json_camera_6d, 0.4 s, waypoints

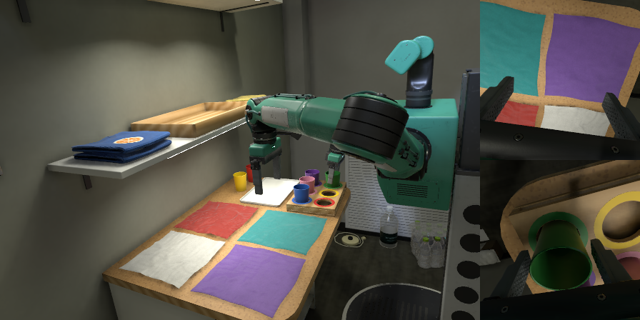R 408 77 1407, -5 92 38, -51 30 -80, 74. L 82 64 923, 10 95 30, -51 31 -80, 110. Base. Camera 601, -10 -95 -30
{"right": {"position": [0.408, 0.077, 1.407], "rotation": [0.857, 0.233, -0.459, -0.512, 0.305, -0.803], "gripper": 0.074}, "left": {"position": [0.082, 0.064, 0.923], "rotation": [0.854, 0.069, -0.516, -0.511, 0.305, -0.804], "gripper": 0.110}, "base": [0.000, 0.000, 0.000]}

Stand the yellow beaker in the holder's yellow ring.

{"right": {"position": [0.396, 0.028, 1.393], "rotation": [0.862, 0.229, -0.453, -0.505, 0.306, -0.807], "gripper": 0.074}, "left": {"position": [0.082, 0.064, 0.923], "rotation": [0.854, 0.069, -0.516, -0.511, 0.306, -0.804], "gripper": 0.110}, "base": [0.000, 0.000, 0.000]}
